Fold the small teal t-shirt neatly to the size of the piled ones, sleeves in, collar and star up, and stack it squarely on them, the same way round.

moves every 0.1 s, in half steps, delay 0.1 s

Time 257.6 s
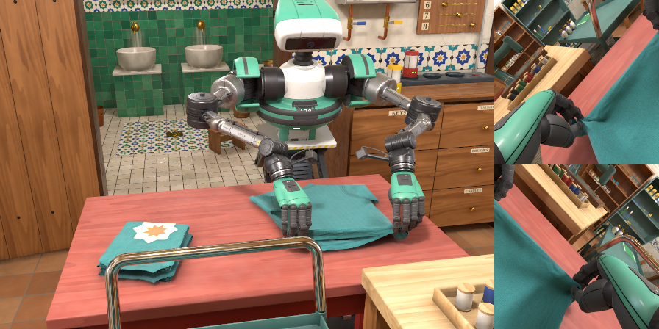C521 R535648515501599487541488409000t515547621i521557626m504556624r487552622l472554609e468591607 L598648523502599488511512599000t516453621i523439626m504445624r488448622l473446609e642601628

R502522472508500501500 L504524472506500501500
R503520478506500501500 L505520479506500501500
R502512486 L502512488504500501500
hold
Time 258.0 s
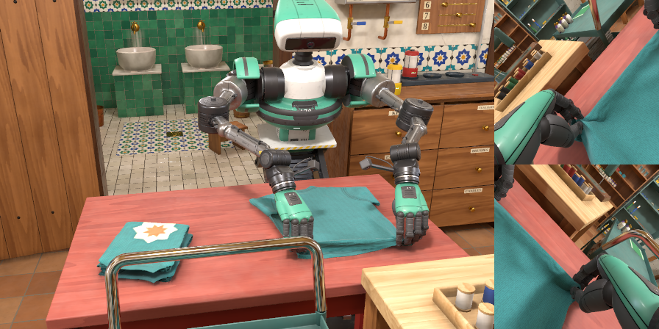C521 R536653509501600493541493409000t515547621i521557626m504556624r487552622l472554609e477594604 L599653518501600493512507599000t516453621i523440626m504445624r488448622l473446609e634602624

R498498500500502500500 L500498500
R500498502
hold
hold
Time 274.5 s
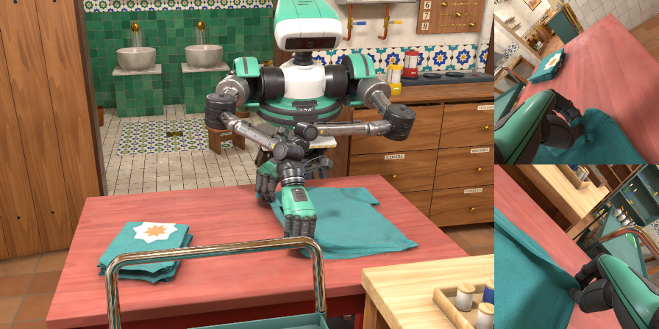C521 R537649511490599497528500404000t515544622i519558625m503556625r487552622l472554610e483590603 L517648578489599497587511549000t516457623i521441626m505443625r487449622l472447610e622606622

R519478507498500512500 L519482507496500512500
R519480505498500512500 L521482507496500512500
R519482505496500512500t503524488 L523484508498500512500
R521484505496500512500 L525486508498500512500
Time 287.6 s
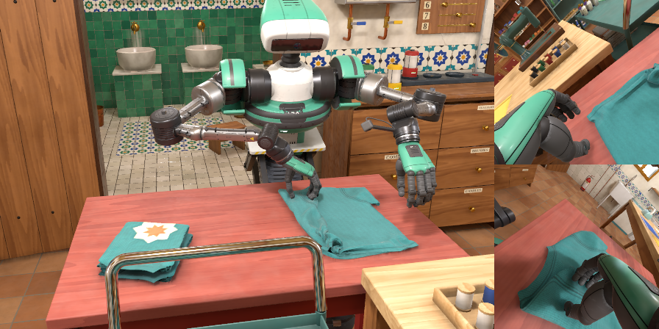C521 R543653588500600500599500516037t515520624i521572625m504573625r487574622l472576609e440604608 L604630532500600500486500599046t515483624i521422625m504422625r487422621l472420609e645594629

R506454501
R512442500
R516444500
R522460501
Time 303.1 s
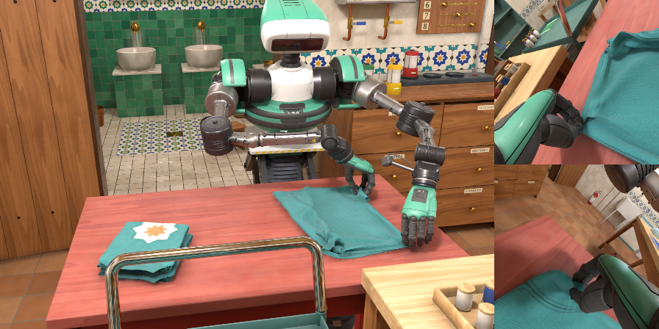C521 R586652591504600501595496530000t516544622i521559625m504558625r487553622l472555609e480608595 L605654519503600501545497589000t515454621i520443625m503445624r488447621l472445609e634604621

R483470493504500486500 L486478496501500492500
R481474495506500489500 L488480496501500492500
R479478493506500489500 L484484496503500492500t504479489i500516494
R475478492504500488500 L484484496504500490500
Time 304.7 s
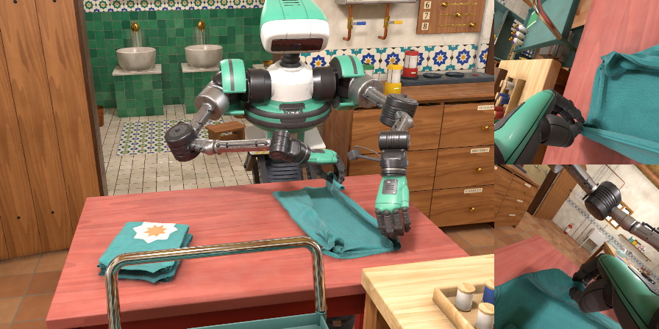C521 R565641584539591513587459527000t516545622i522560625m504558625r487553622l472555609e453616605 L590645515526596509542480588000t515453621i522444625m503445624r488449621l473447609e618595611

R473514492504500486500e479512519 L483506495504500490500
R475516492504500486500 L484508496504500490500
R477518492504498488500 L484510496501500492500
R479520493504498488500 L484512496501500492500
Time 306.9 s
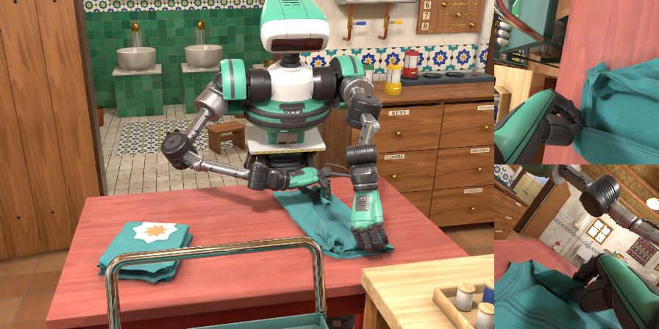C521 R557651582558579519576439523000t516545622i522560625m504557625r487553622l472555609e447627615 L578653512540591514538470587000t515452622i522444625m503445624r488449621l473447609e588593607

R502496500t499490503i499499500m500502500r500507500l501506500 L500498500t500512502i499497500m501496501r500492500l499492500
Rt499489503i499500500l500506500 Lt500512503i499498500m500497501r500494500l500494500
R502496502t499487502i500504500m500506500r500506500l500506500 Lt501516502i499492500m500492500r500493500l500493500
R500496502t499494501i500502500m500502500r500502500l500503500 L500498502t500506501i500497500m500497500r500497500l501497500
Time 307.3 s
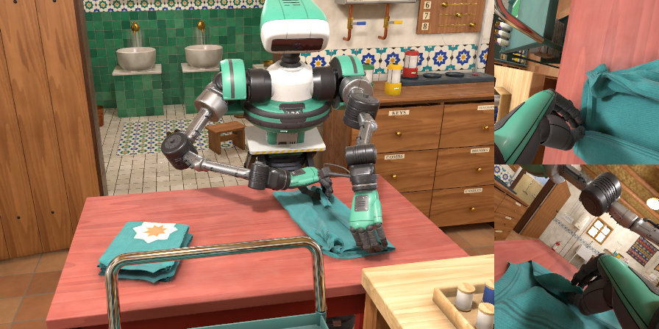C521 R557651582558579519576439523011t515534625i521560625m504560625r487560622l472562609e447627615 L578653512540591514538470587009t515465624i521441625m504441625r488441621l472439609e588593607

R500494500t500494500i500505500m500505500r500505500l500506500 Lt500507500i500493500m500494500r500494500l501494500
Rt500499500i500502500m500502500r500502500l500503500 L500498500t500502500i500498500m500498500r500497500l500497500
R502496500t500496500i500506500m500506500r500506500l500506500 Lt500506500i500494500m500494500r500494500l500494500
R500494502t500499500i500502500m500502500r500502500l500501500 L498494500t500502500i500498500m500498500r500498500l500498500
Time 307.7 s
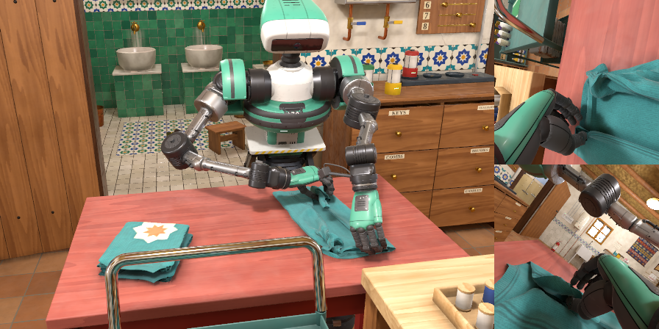C521 R557650581558579519576439523021t515529625i521564625m504565625r487565622l472567609e447627615 L578652512540591514538470587021t515471624i521436625m504435625r488435621l472433609e588593607

R498484500499500504500t500496500i500504500m500504500r500505500l500504500 L496480499497500506500t500504500i500495500m500495500r500495500l500495500
R496474499496500510500t500498500i500501500m500501500r500502500l500501500 L492462497496500514500t500502500i500498500m500498500r500498500l500498500
R496468499496500516500t500496500i500503500m500503500r500503500l500504500 L492454497493500519500t500504500i500496500m500496500r500496500l500496500
R496468499493500517500l500502500e493462481 L492452499492500523500i500498500m500498500l500498500
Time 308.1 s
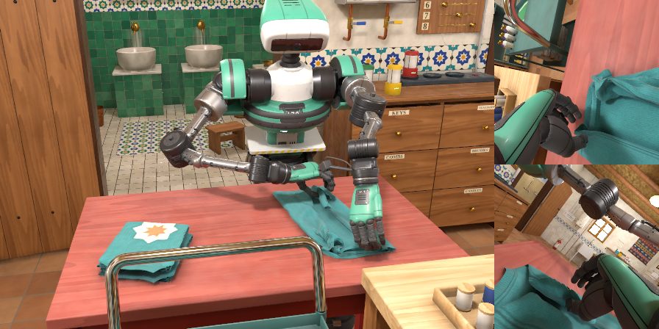C521 R557646581555582518578442524027t515526625i521567625m504568625r487569622l472570609e447625614 L577647511535593512540474588028t515474624i521432625m504432625r488431621l473429609e593593607

R498476500493500517500e495464479 L500462502493494521500t500504500i500497500m500497500r500497500l500497500
R501488504493500519500 L505472505491486519500r500498500e562500508
R503496507495500519500 L511482510491480517500t500503500i500497500m500497500r500497500l500497500e567502512
R506494511493500519500 L516482515491478517500l500497500
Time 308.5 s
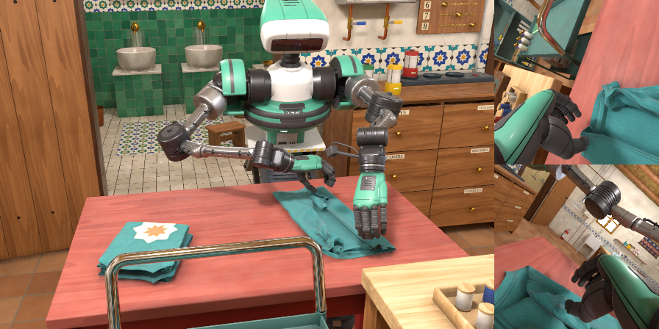C521 R556643582542590514586456526031t515524625i521569625m504570625r487570622l472572610e446616609 L577640512519598507536487592036t515479624i521428625m504428625r488427621l473426609e609592608

R507498517493500521500 L523486522492478515500t500502500i500498500m500498500r500498500
R509498522493500521500 L527488524492478515500t500502500i500498500m500498500r500498500l500498500
R510500524493500519500 L530492529494478515500
R512500524493500517500 L534494532494480513500
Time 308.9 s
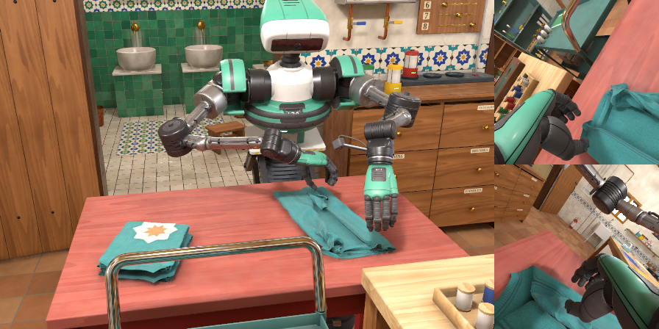C521 R557643585530595510591469528031t515524625i521569625m504570625r487570622l472572610e447613607 L581638516509600504523495597040t515480624i521426625m504426625r487425621l472423609e620593612

R511500522494500515500 L534496530494484511500
R511500520496500512500 L531498525495486509500
R506500513 L520500515497492506500
R501498504500500502500
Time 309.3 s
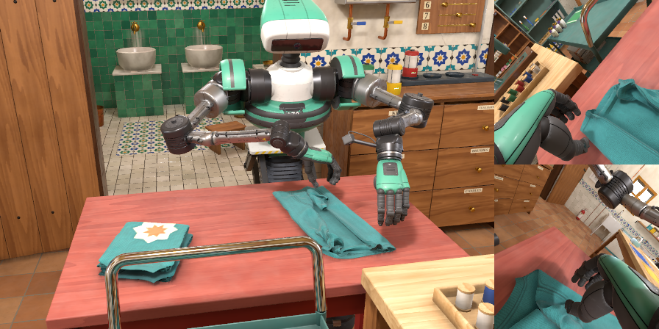C521 R559643589520598507593479529031t515524625i521569625m504570625r487570622l472572610e450610604 L587637521501600500512500599041t515481624i521425625m504425625r487425621l472423609e632596618

hold
hold
R492500499 L490498502
R484500500500500502500t500501500i500499500m500499500l500499500 L477498503t500499500i500501500m500501500r500501500l500501500
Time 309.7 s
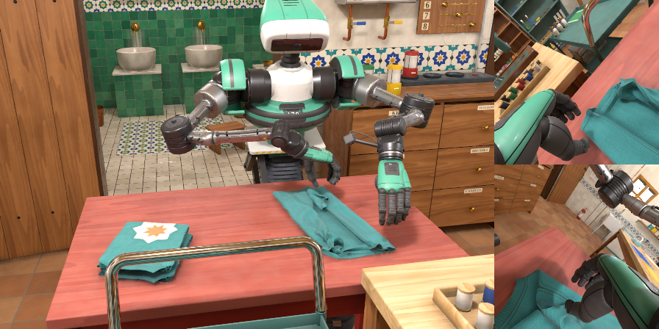C521 R559643589520598507593479529031t515524625i521569625m504570625r487570622l472572610e450610604 L587637521500600500512500599041t515481624i521425625m504425625r487425621l472423609e633596619

R478500499 L469500501t501495500
R476500498500500502500t500502500m500499500r500499500 L467500501t500498500m500502500r500502500
R474500496500500502500i500499500m500499500 L467500503t500497500i500501500m500501500l500502500
R472500496497500504500t500502500i500498500m500498500r500498500l500498500 L463500504t501493499i500504500m500503500r500503500l500503500
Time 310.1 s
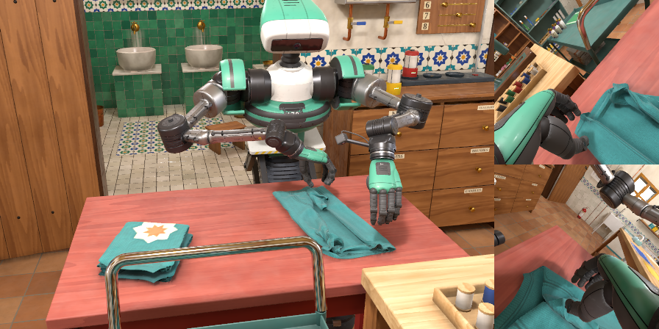C521 R554643588519598507594480529029t515525625i521568625m504569625r487569622l472571610e447609605 L581637522500600500512500599037t515478624i521426625m504426625r488426621l472424609e631596618

R470502495t501505499m500499500 L461502504t500499500i501500500m501500500r500502500
R468502495500500502500t500502500i500498500m500498500r500497500l500498500 L459502504t500494499i500503500m500502500r500503500l500503500e481494489
R468502495499500504500t500504499i500498500l500498500 L459502506t500502500m500502500
R468502495t501509498i500495499m500497499r500497500l500497500 L459500506t500497500m500501500r500503500l500503500
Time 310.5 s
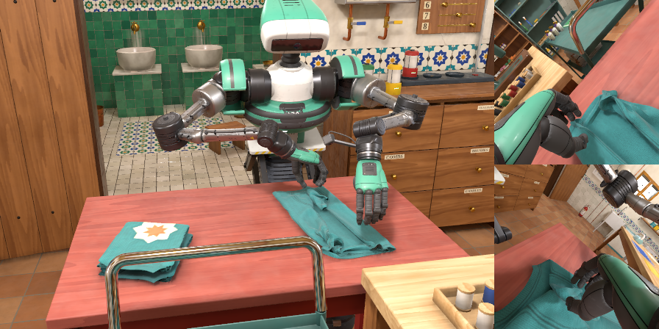C521 R547644587516599505594483529023t515529624i521566625m504567625r487566622l472569610e442608608 L572638523500600500512500599029t515473624i521429625m504429625r488429621l472428609e626596615

R468504495499500504500t500501500i500499500m500499500 L458502508t501489498i500506499m500503499
R468504495t500506499i500496499m500498500r500497500l500497500 L458502508t500499500i500504500m500504500r500503500l500503500
R468504495499500504500t499497501i500499500e480488511 L458504508t500497500m500502500
R468506495t500501500m500499500r500496500l500496500 L458506508t499504502i500499501l500502500
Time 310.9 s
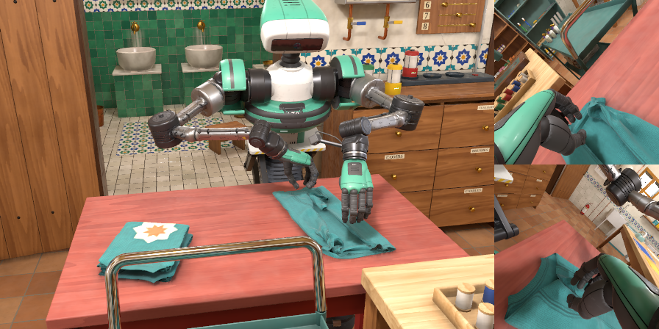C521 R541645586514599505595485529014t515534623i521562625m504564625r487563622l472565610e438607611 L563639524500600500512500599022t515469623i521434625m504432625r488433621l472431609e622596613

R467506493497500504500t501510497i500495499m500497499 L456508511t500503501r500503500l500503500
R467508493497500506500t500502500i500497500m500496500r500495500l501495500 L455512513t500494498i500504499m500503499r500505500l500505500
R469512493497500508500t500500501m500496500 L455516513t500498500i500503500m500502500r500501500l500502500
R471514493499500506500t499497502i500498501m500496501r500497500l500497500 L462520512t500497500i500505500m500504500r500503500l500503500
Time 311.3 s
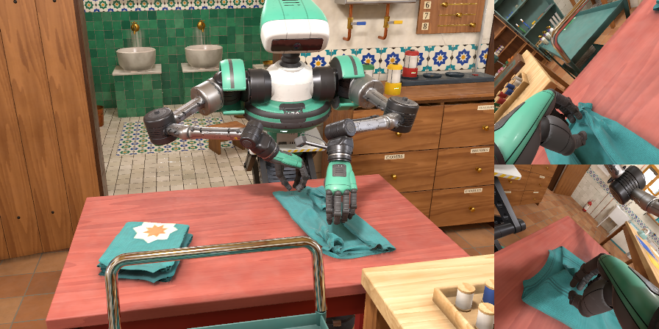C521 R534646585511599503595489529008t515537623i521559625m504561625r487558622l473560610e434605614 L554641527500600500512500599017t515467623i521436625m504434625r488436621l472435609e618598612

R475516494499500506500t500501501m500496500 L468522509m500503501
R481516495499500506500t500502500i500499500m500499500 L475522506i500503500m500504500e486502496
R488518498t501511497i500495498m500497499 L483522503m500499500
R492518499500500502500t500501500i500499500m500498500 L491522503t500492498i500504499m500501499
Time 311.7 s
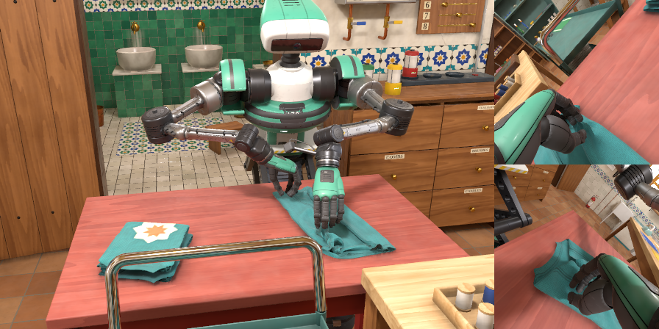C521 R529650584507600503595492529005t515537624i521557625m504558625r487557622l472559610e433605615 L549645528500600500512500599014t515467624i521439625m504437625r488438621l472436609e615599611

R496520499t500504499i500498500 L496524501t500499500i500501500m500501500
R498518500t501509497i500495499m500497499 L498522500t500495499i500503499m500503500r500505500l500505500
R500512500t500497501i500500501m500500501 L498516500t501491497i500505498m500504499
Rm500501501 Lt500503501i500498500m500501500r500499500l500499500
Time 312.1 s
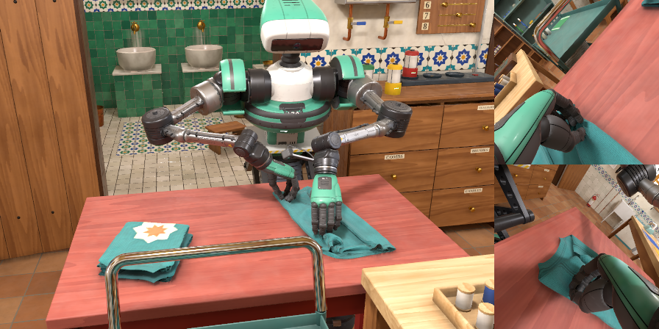C521 R529653584507600503595493529000t516544622i521554625m504555625r487557622l472559610e433606616 L548650528500600500512500599008t515463623i521442625m504439625r488441621l472439610e614601611

Lr500497500
Rm500501500 Lt499508502
Rt499498501
hold
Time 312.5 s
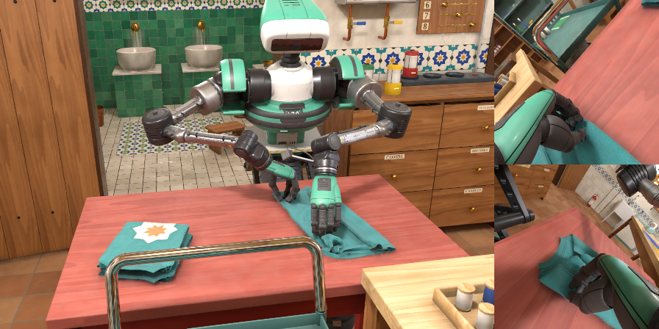C521 R529654584507600503595493529002t515538624i521556626m504556626r487557622l472559610e433607616 L548650528500600500512500599012t515466624i521439625m504439625r488439621l472437610e614601611

R500502500t500499500 L502500498
R500504500
R500504502 L502502498
R500504502 L503502496
R500506500 L503504492
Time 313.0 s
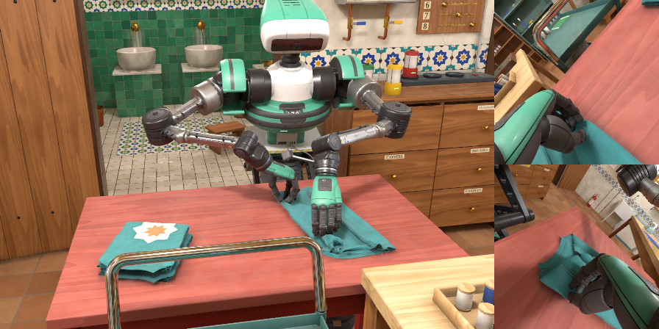C521 R529654584507600503595493529003t515538624i521556626m504556625r487557622l472559610e433607616 L548651528500600500512500599013t515467624i521439625m504439625r488439621l472437610e614601611

R500506500i500500499 L504504486
R500506500 L507506483498500500500
Ri500501499 L509508481496500501500
Ri500501500 L512508478
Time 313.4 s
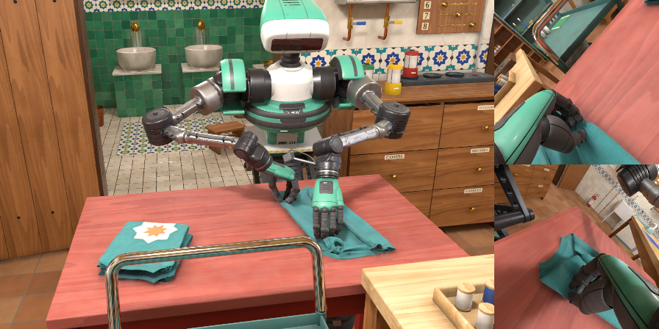C521 R529655584507600503595493529003t515538624i521556625m504556625r487557622l472559610e433607616 L549652525500600499512501599013t515467624i521439625m504439625r488439621l472437610e613602611

L512506476496498501500m500500501
L510504473496498499500
L510504473496500499500
L511502471496500501500
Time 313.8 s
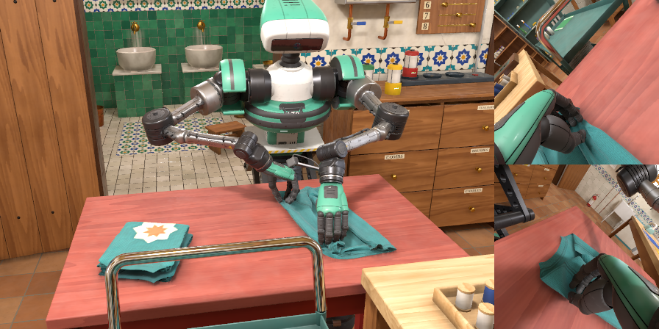C521 R529655584507600503595493529003t515538624i521556625m504556625r487557622l472559610e433607616 L551653520500600497511503599013t515467624i521439625m504440625r488439621l472437610e610602610

Rt499500501i500500501 L515502470494500501500
Rm499500500 L515502468
L513502468496500499500t500499500
L513502468494500501500m499499500
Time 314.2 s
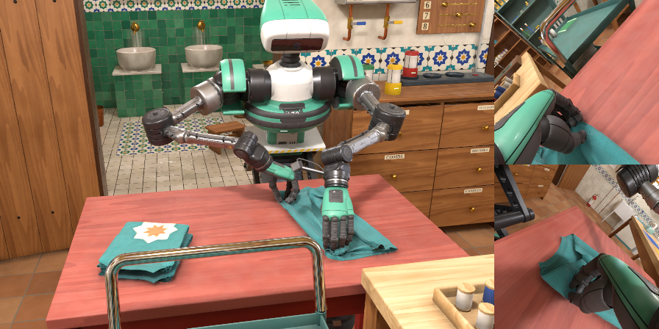C521 R529655584507600502595493529003t515538625i521556626m504556625r487557622l472559610e433607616 L554653514499600494512506599014t515468624i521439625m504440625r488439621l472437610e608602610

Rt500499500 L515502468
L517502468494500499500t499496499m499498500
L517502468t498493499
Rt501498500m501501501 L513502468496500501500t497492499m500498501r500498501
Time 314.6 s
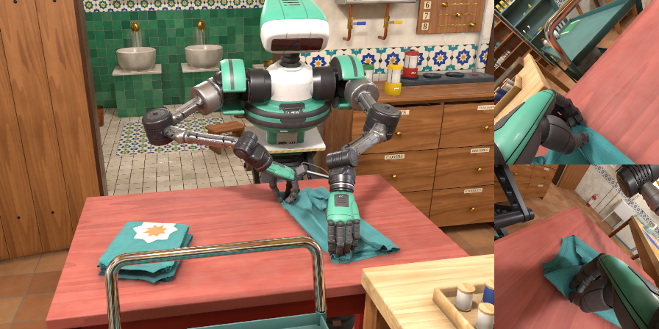C521 R529655583507600502595493529002t514538625i521556626m503556625r487557622l472559610e433607616 L556653508499600491512509599018t517472625i521439625m503440625r488440621l472437610e605602609

Ri501501500 L515502470496500501500t496489498
L515504470494500499500t495486497m501500501
Rt501499499 L514504472t496485496m501501500
Rt501500499m500501500 L514504476496500499500t496485496
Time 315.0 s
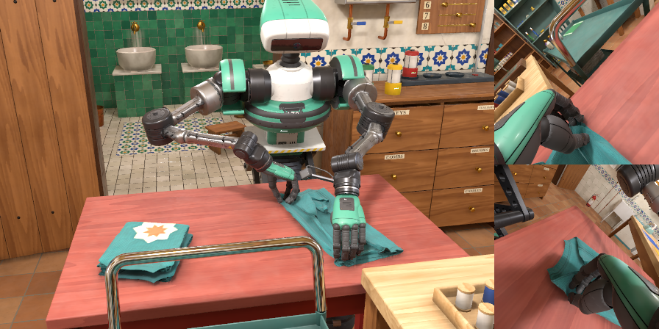C521 R529655583507600502595493529004t514537625i521555625m504556625r487557622l472559610e433607616 L558653503498599489512511599020t517473626i521439625m504438626r488438622l472437610e599601608

L511504479496500499500t496485495r500500499
Rt501499500r500499500l500499500 L511504483496500499500t496485495
Rt501503499i500498499m500498499r500493500l500493500
Rt501509498i499495498m500497499 L505502495t496487496
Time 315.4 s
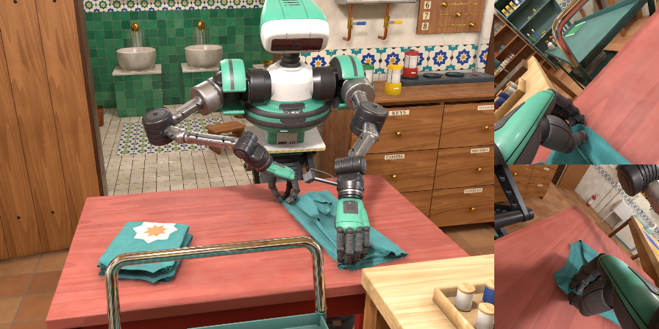C521 R529655583507600502595493529004t515536624i521555625m504556625r487556622l472558610e433607616 L560654499498599487512513598013t515467624i521439625m504439626r488438621l472437610e594601608

Rt501514496i499493498m500496499 Lr500500501
Rt501513495i500494498m500497499 Lt498491497m500500499
Rt501510496i500494498
Rt501506498i500495499 Lt498493498
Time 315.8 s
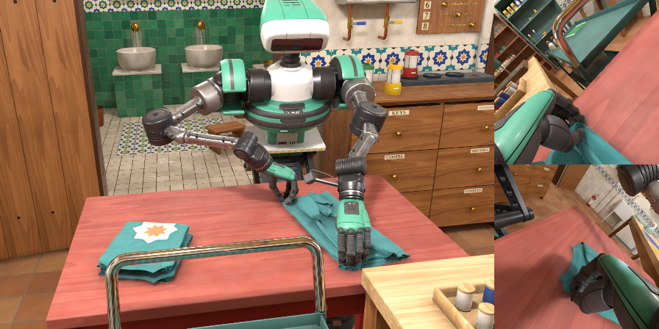C521 R529655583507600502595493529000t515543622i521553625m504553624r487550622l472552610e433607616 L560654499499599487512513598010t514464623i521439625m504439625r488438622l472437610e594601608

Rt501502499i500497499m500499500 Lt499494499
Rt501501500i500498499r500499500l500499500 Lt499495498
Rt501500501m500500501 Lt499495498
Rt500499501i500499500 Lt499495498
Rt500498501i500500501m500501501 L499498504t499497499m500499500r500499500l500499500
Rr500499500 L493494517t499497499
Rl501499500 L492490525t499498499e548498501
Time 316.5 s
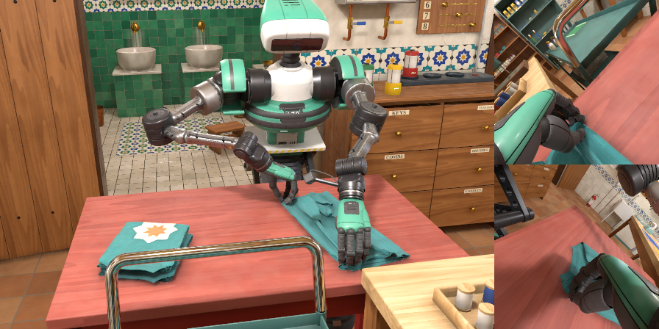C521 R529655583507600502595493529000t515540624i521552625m504553625r487549622l472551610e433607616 L560653499499599486512514598011t514465624i521439625m504438625r488438622l472436610e597601608

L494482523502500500500t499498500
R498502502 L495474519506500501500t499499500
R498496502r500499500 L493470519506500499500t500501500
R500488502t500499500r501500500 L495470519506502499500t501504501
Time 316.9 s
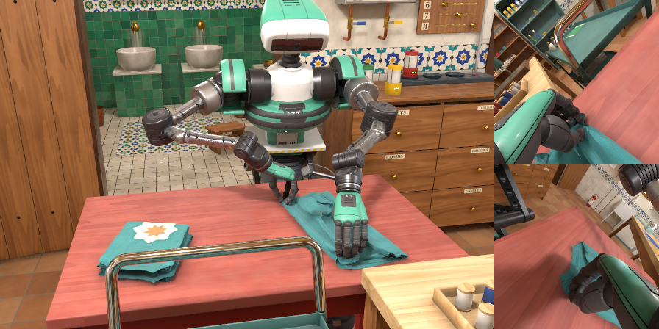C521 R529655583507600503595493529000t515540624i521552625m504553625r487548622l473550610e433607616 L559650504499599489511512599010t513464623i521439625m504438625r488438622l472436610e603599608

R500484502i500502500m500501500r500504500l499504500 L499470518
R500482502t500498500i500503500m500503500r500507500l500506500 L503470519504504501500t501503501
R500482500i500504500r500507500l500506500 L505472519506504499500
R500484500m500503500r500506500l500505500 L507472519506504499500
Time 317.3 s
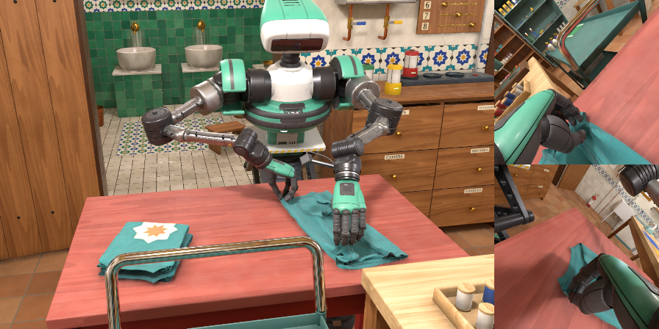C521 R529652584507600503595493529002t515538624i521554625m504555625r487553622l473554609e432606616 L559644508499600491513509599014t514467624i521439625m504438625r488438622l472436610e608597609

R500484500t500499500l500504500 L509472518
R500488502 L510478514504502501500
R502492500 L505488509
R500498500
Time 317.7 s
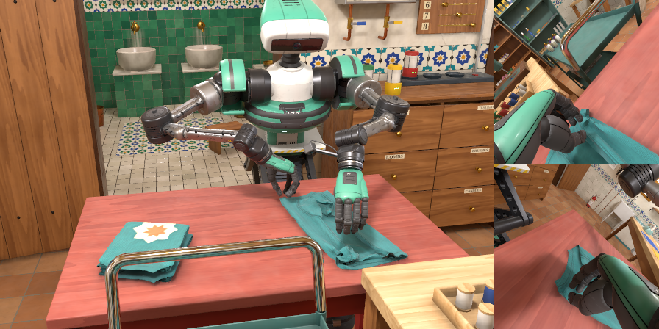C521 R529649584507600503595493529005t514537624i521557625m504557625r487557622l473559609e432605616 L560639511499600494515506599014t515468624i521439625m504438625r488438622l472436610e611596609

hold
hold
R502498498 L503498517500506498500m500501500r500501500
R503498494t500499500i500501500l500501500 L507496535502514498500l500501500
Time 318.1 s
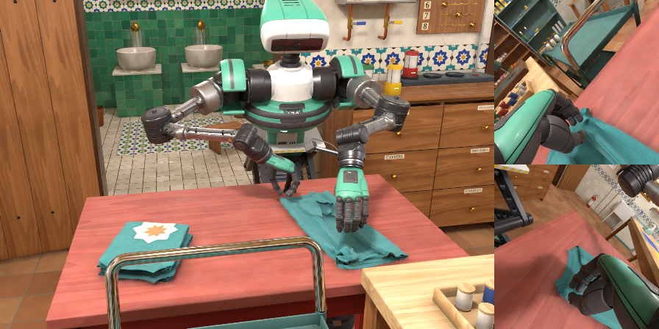C521 R529649584507600503595493529005t515537624i521557625m504557625r487557622l473559610e433605615 L560639511499600495516505599014t515468624i521439625m504438625r488438622l472436610e613596610

R505498491 L511496546502520500500
R505498491r500501500e505494493 L510496550502522500500t500499500i500499501m500499501
R506498489 L512496554502522498500t501495499i500501500m499500500
R504498488500500498500m500501500 L509498558504524499500t500499500i500501500m500501500r500501500e553500526
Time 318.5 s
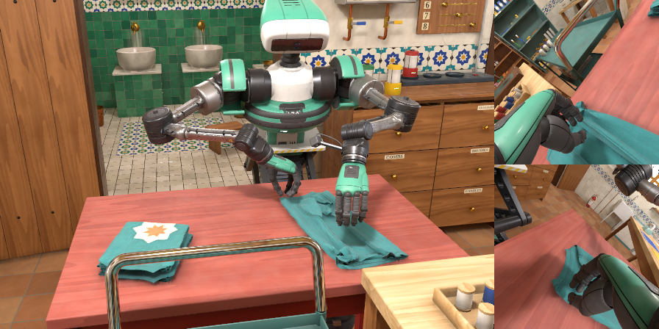C521 R529648582507600503595493529006t514536624i521557625m504557625r487558622l473560610e434605614 L562638520499600496527504596014t515468624i521439625m504439625r488438622l472437610e621597613

R504498488 L511498560504526499500
R504498488 L511498562504528501500t500501500m501500500l501501500
R506498489500500498500 L510498564504528501500m500501500
R506498489t500499500i500501500l500501500 L508498564504530499500m499500500r500501500l500501500
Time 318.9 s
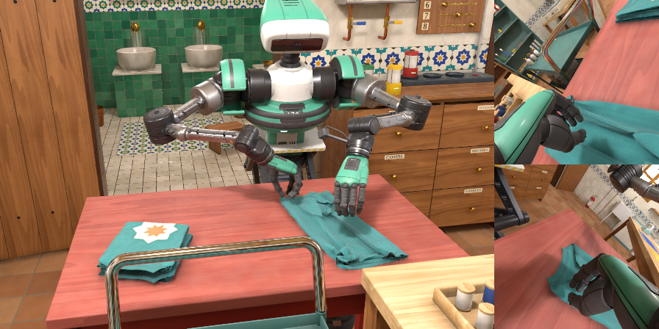C521 R530648579508600503595492529007t515536624i521558625m504558625r487558622l473560610e435605613 L565638534500600498546502589012t515466624i521440625m504439625r488439622l472437610e634598620

R506498489 L506500566504530499500t500496499i500502500m500501500
R504498488 L506500568502532500500t500500501i500501500m500501500
R504498488500500498500 L505502570500532502500t500497500i500502500e541502537
R506498489 L505504570499532504500t500501500i500501500m500501500l500501500
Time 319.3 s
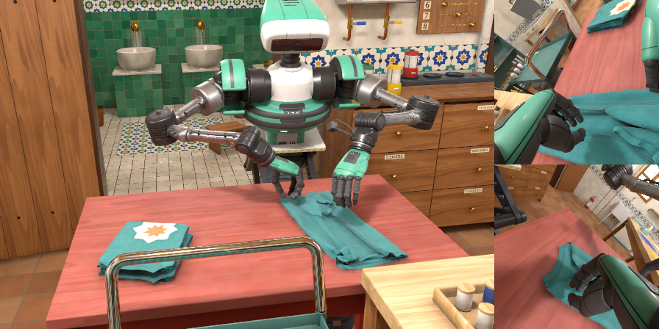C521 R531648577509600504595491529008t514535624i521558625m504558625r487558622l473561610e437606611 L566637547500600499565501576009t515465624i521441625m504440625r488440622l472438610e642599627

R505500491 L505506570499530506500t500501500
R504502490 L506508568499530506500
R504504490 L504512565497530506500i500499500
R503504492 L502514563497530504500t500499500i501500500r500501500
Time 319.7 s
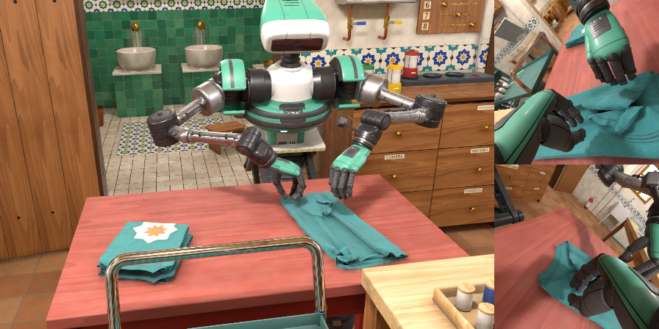C521 R532648574509599504595490529008t514535624i521558625m504558625r487558622l473561610e438606610 L567639562496600497579505560009t515465624i521442625m504441625r488440622l472439610e650601636

R503506494 L501518559499530504500t500499500i501500500
R503510494 L498518552499528504500i500501500
R503512492 L497518544497526504500i499500500
R503510494 L496520540497524504500t500501500
